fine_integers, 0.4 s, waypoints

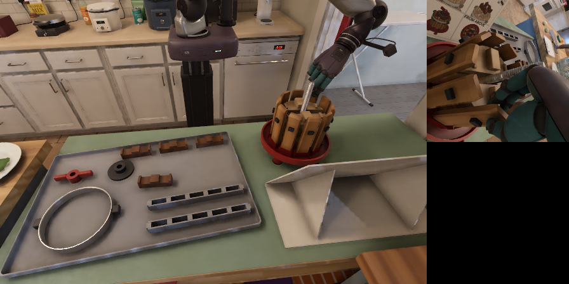R 433 374 1059, -20 -27 -94, 73 -68 3, 7, tips 14 35 124, 24 57 125, 6 57 125, -10 42 56, -22 42 51. Base. Camera 1012 1 1415, -73 5 -68, 9 100 -2
43279,37410,105918,26986,11731,-4442,662,1417,3535,12381,2401,5673,12523,556,5721,12526,-1039,4213,5590,-2206,4226,5084,0,0,0

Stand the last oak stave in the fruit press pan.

43271,37399,104465,26987,11740,-4441,0,1605,5428,11687,2141,4735,12154,542,4796,12039,-1060,4236,5578,-2151,4183,5110,0,0,0
